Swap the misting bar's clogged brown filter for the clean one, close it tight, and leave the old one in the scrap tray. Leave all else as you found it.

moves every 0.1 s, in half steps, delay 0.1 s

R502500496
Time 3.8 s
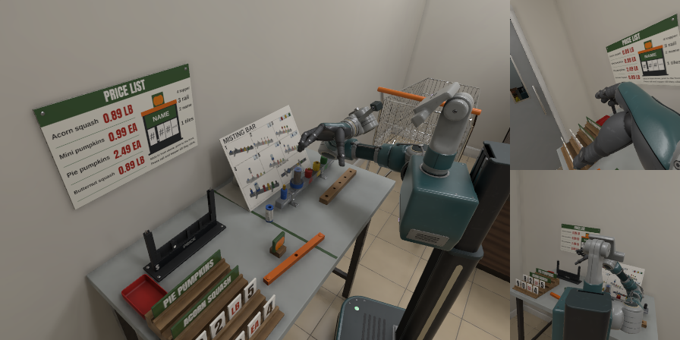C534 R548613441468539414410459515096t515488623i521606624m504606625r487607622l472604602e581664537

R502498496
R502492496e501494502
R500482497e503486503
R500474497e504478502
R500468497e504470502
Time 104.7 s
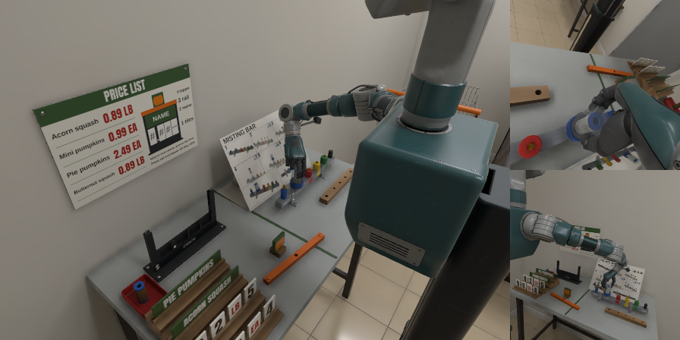C534 R541673505501600500501500400041t515518624i524573626m506574625r491540561l480539555e589593480

R501500496503610502500e596484491
R502500497503610502500r499501497l500501498
R501500498502612501500
R502500497503610502500
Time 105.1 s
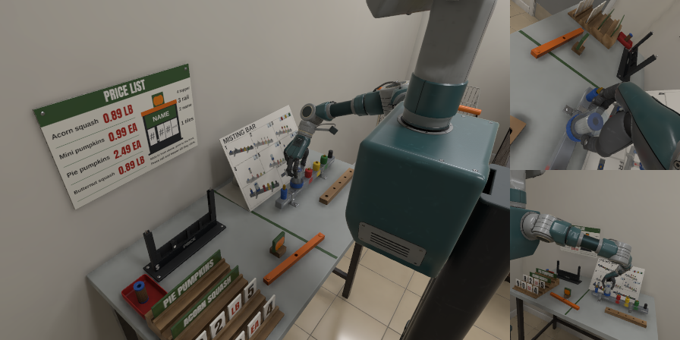C534 R541673505501600500429501429041t515518624i524573626m506574625r490540558l479540553e608590479

R502500497503598502500t502524494r500501499l500501499
R502500497503586502500
R502502497503576499500
R503502495503562499500i498489497r500501499l500501499
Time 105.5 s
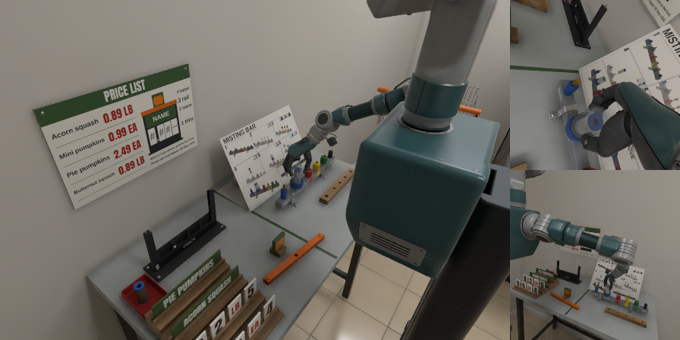C534 R541673506500600500400500490041t515518624i524573626m506574625r490541557l479541552e624584474

R503500495503548499500
R503500495503542499500
R503500495501540498500
R503500495500540500500
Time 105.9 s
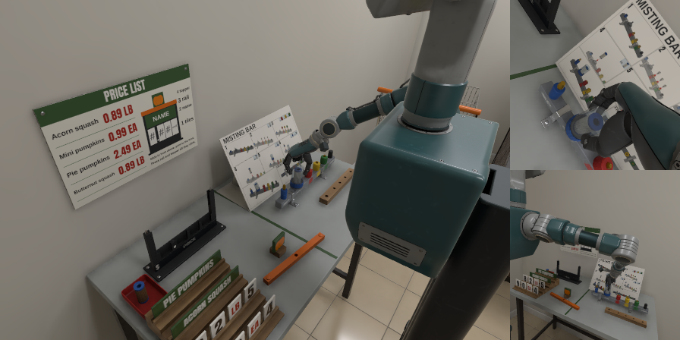C534 R541673506500600501403500526041t516518624i524574625m506574625r490542556l478542551e628580473

R502500494500542500500
R502500494501546498500
R502500494501548498500
R502500494501548498500
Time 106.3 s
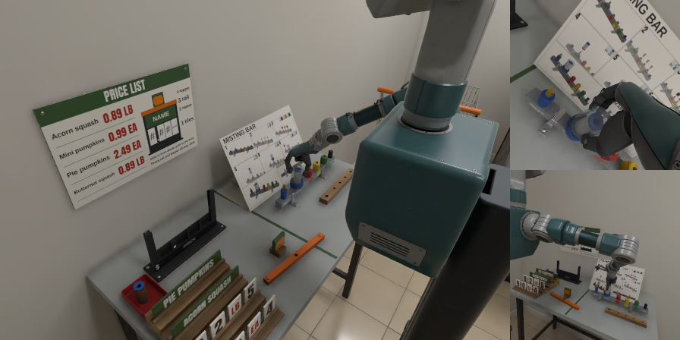C534 R541673506500600500416500554041t516519624i524574625m506575626r490542556l478542551e629580473

R502500494501550498500
R502500494501570498500e476514510
R501500496501594498500
R501500496503608499500
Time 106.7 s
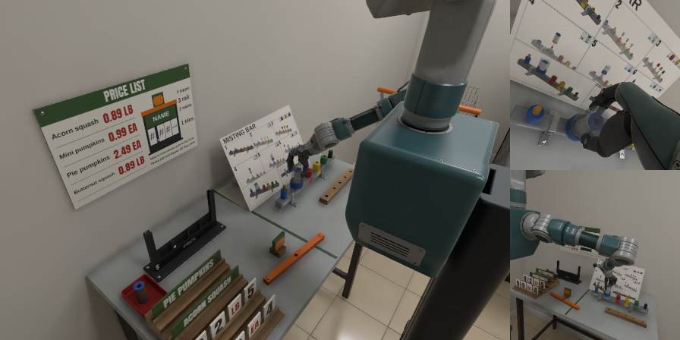C534 R541673506500600500448500585041t516519624i524574625m506575626r490542556l478542551e627582473

R502498497503612499500
R502498497501612498500
R502498497499612497500
R501498496501610498500e414542509
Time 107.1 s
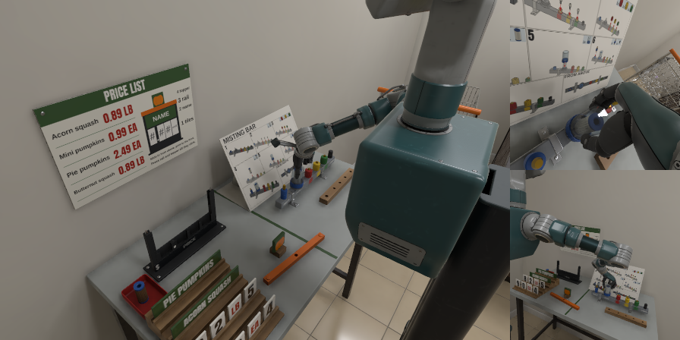C534 R541673506499600500524500597041t516519624i524574625m506575626r490542556l478542551e614591477

R501498496502606497500t500520496i499489498m500488497r499501499
R501498496501570498500t499516497i499491499m500490498
R502498494501528498500
Rm500489497r500501500
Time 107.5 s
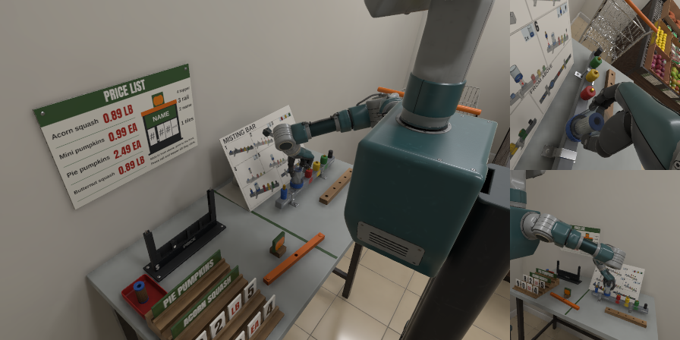C534 R541673506500600501576500565041t515518624i524574626m506575626r490543555l478542551e600599477

R502498494498500499500t501518497
Rt501520496i498489498m500488497
Rt501522495i498488497m500487496
Rt500519496i499490498m500489497
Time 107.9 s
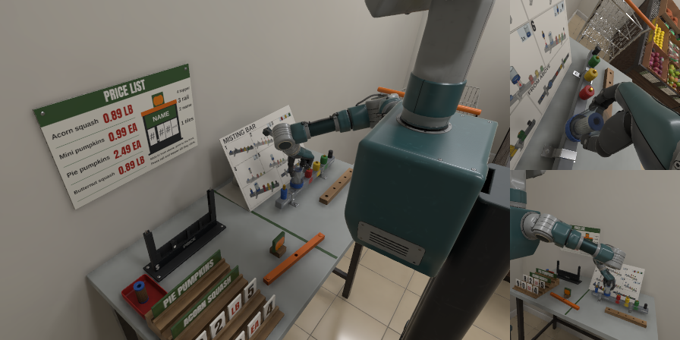C534 R541673506500600500576500565041t516518624i524574626m507575626r490543556l478542551e599599477

Rt500507499i500496499m500496499
R501498496500500500500t500499500i500501500m500501500
Rt500499500i500502500m500501500
Rt499498500i499502500m499502500
Rt499498500i500502500m499502500
R499498497500494500500t499495500i500505500m500505500r500499501l500500501
R499498497500460500500t500495500i500507500m500506499r500498504l500498504
R499500497500418500500t500497500i499505500r500499503l500499503
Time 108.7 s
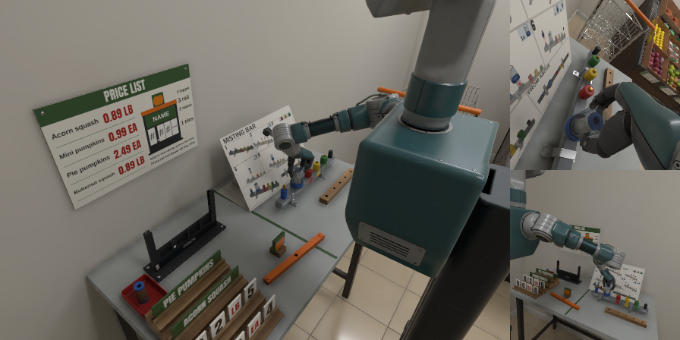C534 R541673505500600500576500566049t516514624i524578626m506579626r490543556l478542551e599599477

R503500495500394500500m500502499r500498506l501498505
R503498495500388500500r500500504l501500503
R501498496500388500500r500500504l500500503
R499498494497388501500r500500502l500500502
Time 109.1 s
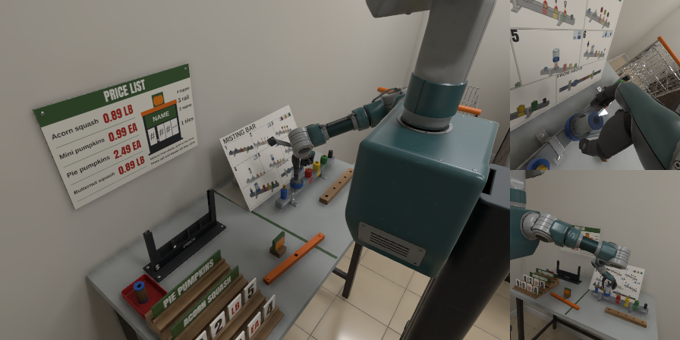C534 R541673506501600500519499598057t516511624i523583626m507583625r490541562l478540556e613592477

R501500496497388501500r500500502
R502498497499390502500r500500502l500500501
R502498497499410502500r500500502l501500501e529460493
R499496497499434502500
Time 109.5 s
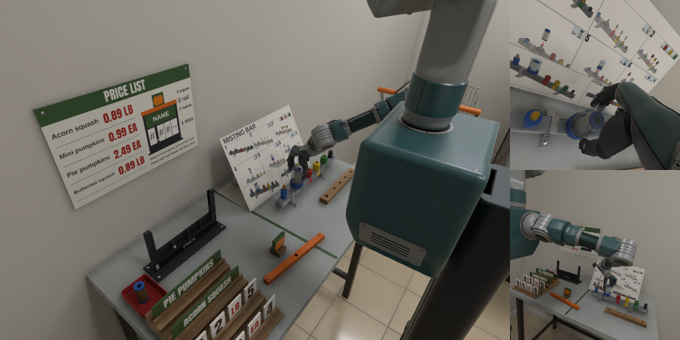C534 R541674505502600500443501582057t516511624i523583626m507583625r490541565l478540558e626583473

R498496499499450502500r500499501
R502500497499454502500l500499501
R501498498499454502500
R501498498500456500500
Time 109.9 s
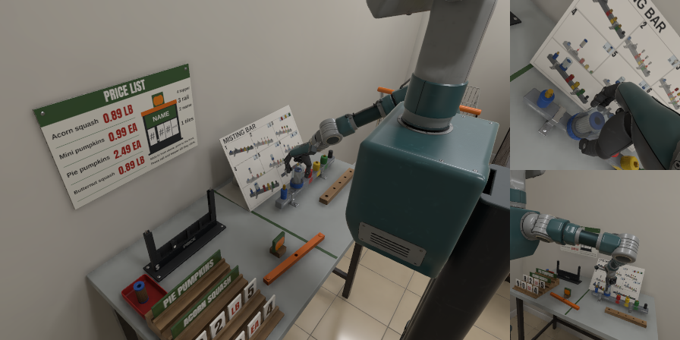C534 R541673505501600500414501552057t516511624i523583626m507583625r490540566l479539559e628579473

R499498497502458501500
R501498496502460501500
R499498494500460500500
R499498494498458499500
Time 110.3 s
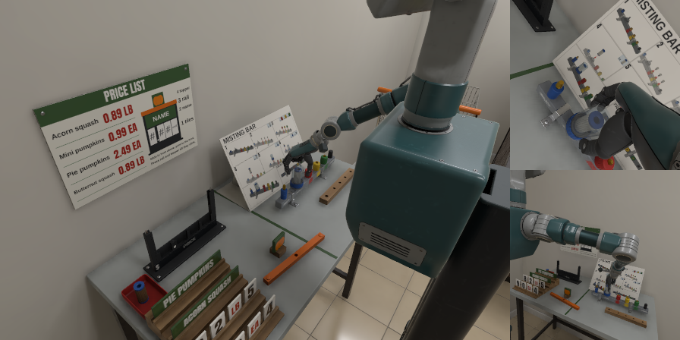C534 R541673506501600501403500524057t516511624i523583626m507583625r490540566l479539560e627579474

R499498494498448499500
R499498494500434500500
R499498494499426502500
R498498496499412502500
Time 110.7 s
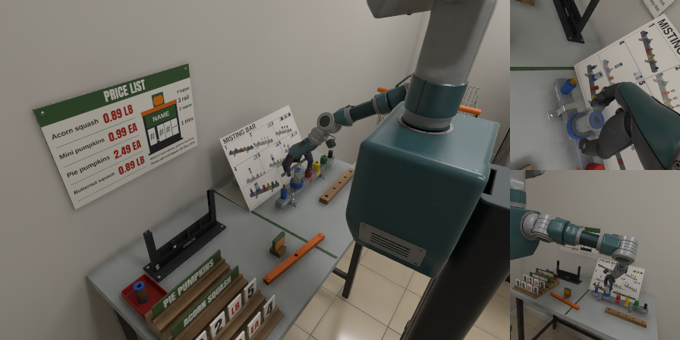C534 R541673506501600501401501487057t516511624i523583626m507583625r490540566l479539560e624582475

R499498497498398499500
R499498497498390499500
R499498497498388499500
R501496498499388497500
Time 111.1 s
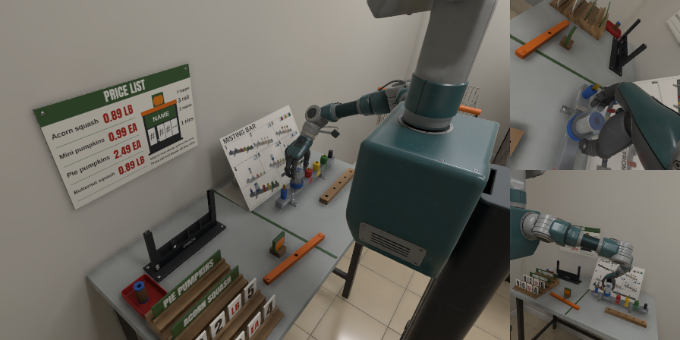C534 R541673506500600500432500427057t516511624i523583626m507583625r490540566l479539560e610589478

R501496498499390497500
R501496498501390498500e405508505
R501498498501388498500
R501498498502388497500
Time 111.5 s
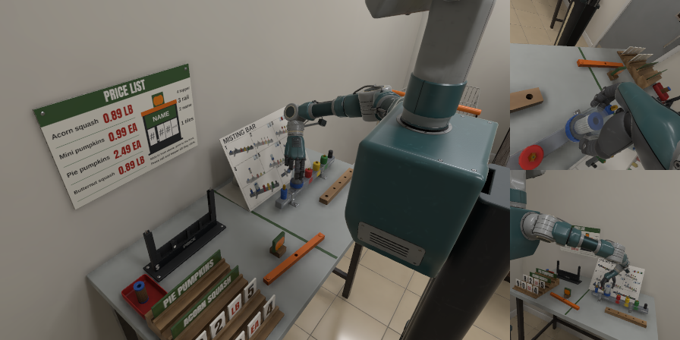C534 R541673505499600500505500400057t516511624i523583626m507583625r490540566l479539560e591593480

R503498499501390496500e451492498
R503498499502424497500
R500496500501466498500
R503498499
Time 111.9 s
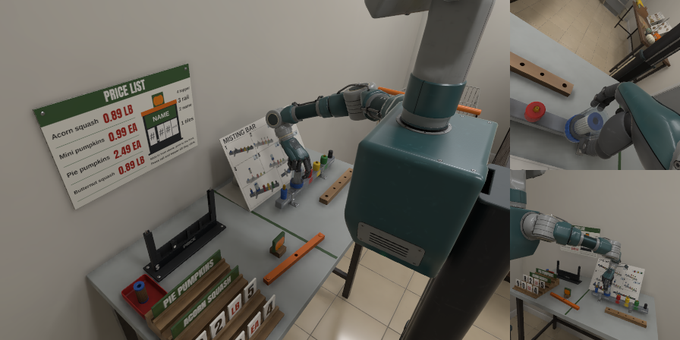C534 R541673505500600500569500427057t516511624i523583626m507583625r490540566l479539560e582592480

hold
hold
hold
Rt499505500i500496500m500496500
Ri500495500m500495500
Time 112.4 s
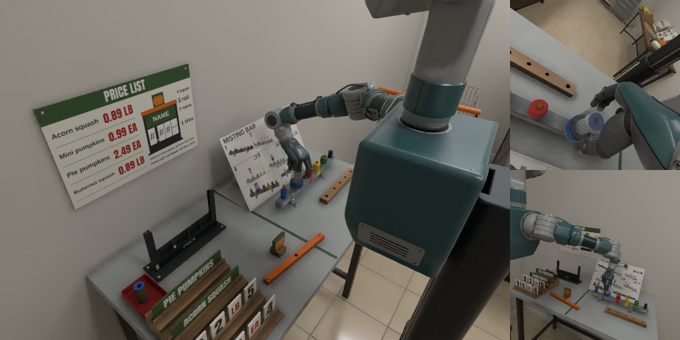C534 R541673506500600500571500430057t516511624i523583626m507583625r490540566l479539560e581592480

hold
Rt500504500i500495500m500495500
Rt500504500i500495500m500495500
Rt500499500i500495500m500495500
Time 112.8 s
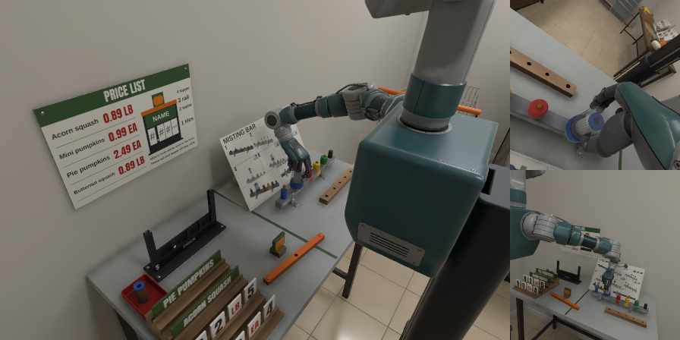C534 R541673506500600500571500430047t515516624i523577626m507578625r490540566l479539560e581592480

Ri500494500m499500500
R501498496503508499500t501508499i500496499m499497499r500500499l500500499
R499500497503544499500t501518497i499493498m500493498r500500497l501500498
R499500497502584501500t502525495i499489497m500489497l501501497
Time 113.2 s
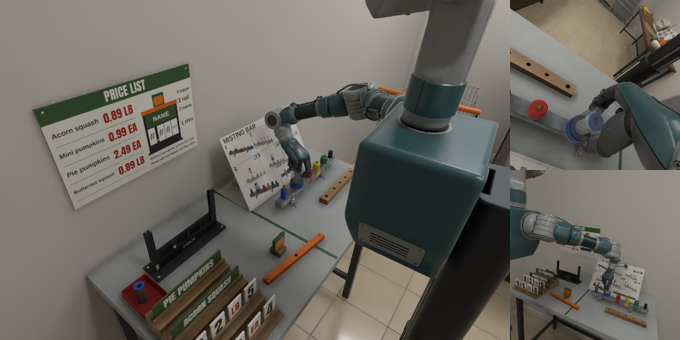C534 R541673505500600501570500428044t515515624i524573626m506575625r490540566l478539559e582592480

R501500496502606501500r500500497e540508498
R501500496502610501500i499487497m499488497r500500497l501500497
R501500496502610501500r500500497l500500498
R501500496502612504500r500500497l500500498e590490496
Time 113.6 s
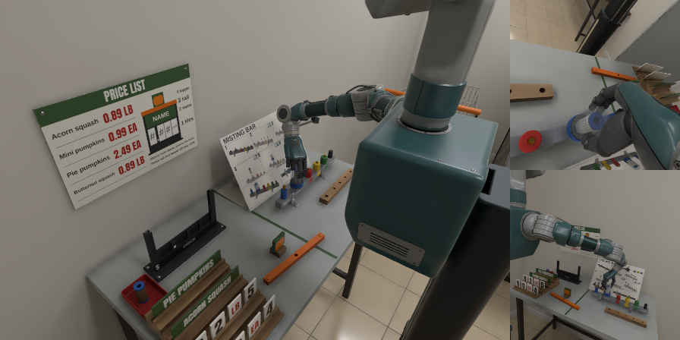C534 R541673506501600501509501400041t515518624i524573625m506575625r490540562l479539556e590593480

R501500496503612502500i498488498r500500497l500500498
R501500496502610501500
R501500496502610501500t502523495r500501497l500501498
R501500496503608502500
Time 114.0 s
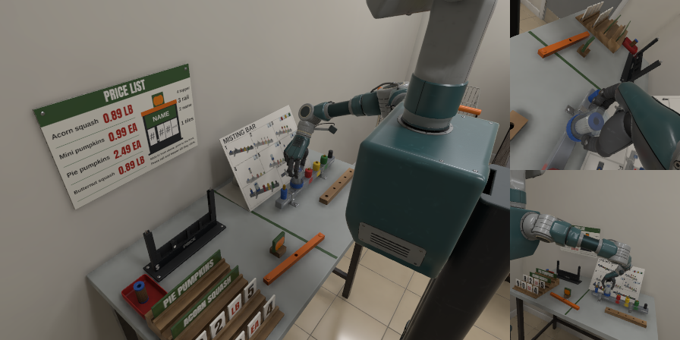C534 R541673505501600500435501424041t515518624i524573625m506574625r490540559l479539553e609590478

R502500497503598502500
R502500497503586502500t503523495m500489497r500501499l500501499e548464487
R502502497503574499500
R502502497503560499500
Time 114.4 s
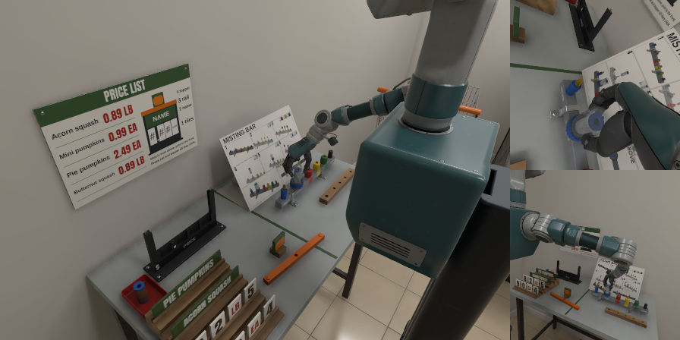C534 R541673506500600500401500485041t514518624i524573625m506574625r490541557l478541552e624583475

R503502495503548499500r499501499l500501499
R503500495502542501500
R503500495500540500500
R503502495501540498500
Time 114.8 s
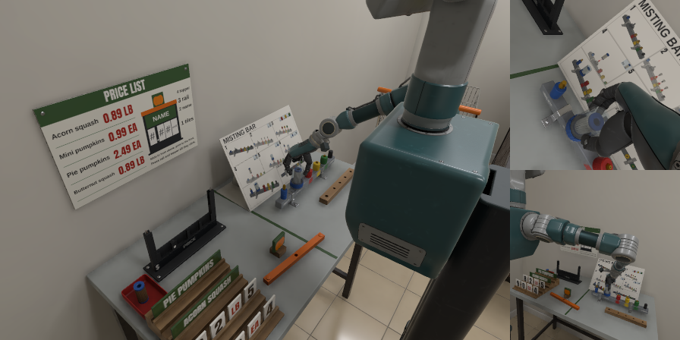C534 R541673506500600500403500523041t515518624i524573625m506574625r490542556l478542551e627580473

R502502494501542498500
R503500492501544498500
R503500495501546498500
R503500495501548498500
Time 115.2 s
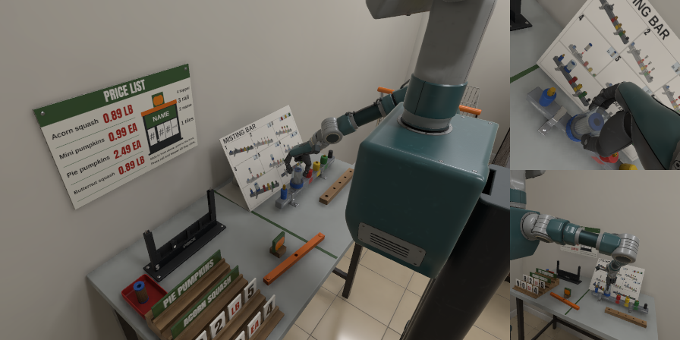C534 R541673506500600500414500551041t515518624i524573625m506575625r490542556l478542551e628580473

R502500494501552498500
R502500494501574498500
R502500494501596498500
R501500496504608498500
